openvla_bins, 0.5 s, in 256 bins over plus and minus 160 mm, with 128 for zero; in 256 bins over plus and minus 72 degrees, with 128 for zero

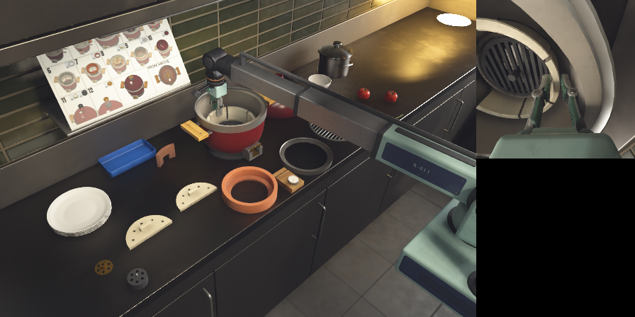R -86 -191 1627, -1 74 67, -66 -50 56, 20. Base. Camera 1028, 0 -76 -65

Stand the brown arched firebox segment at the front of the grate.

130 99 99 128 129 129 53 128 128 128
